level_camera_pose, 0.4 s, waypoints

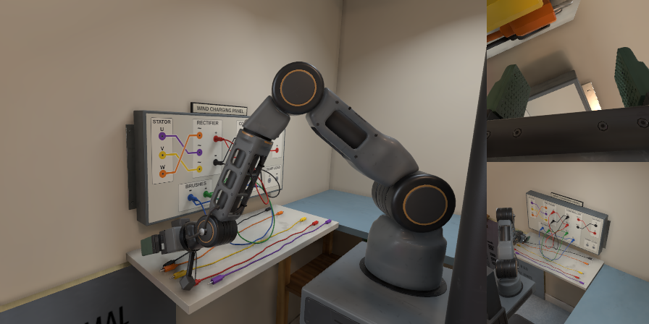R -197 317 653, -77 43 47, -60 -23 -77, 93. Base. Camera 378, 0 15 99, 100 -3 0
R451579413423543547440477423093 B500500500

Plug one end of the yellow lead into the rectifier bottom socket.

R473575408445554563418479447053
